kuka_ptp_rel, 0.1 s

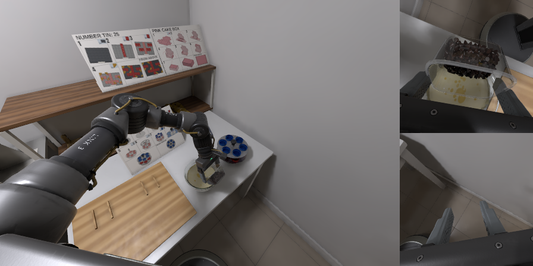R joints 81 107 -103 94 -35 8 80, 354 -720 994, 56 0 -83, 0 -100 0, 46. L joints 87 8 -111 84 -56 12 45, 495 11 917, -17 -25 -95, -84 55 0, 97. Torso joints 824. Base. Head 9 43. Camera 132 12 1525, 72 11 -68, 15 -99 0

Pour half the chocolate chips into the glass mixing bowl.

R: PTP_REL {A1 0.00, A2 -0.05, A3 -0.03, A4 -0.08, A5 0.02, A6 0.04, A7 -0.01}
L: PTP_REL {A1 -1.29, A2 1.31, A3 0.68, A4 -1.73, A5 1.34, A6 3.32, A7 -2.11}
L: GRIP(87.2)
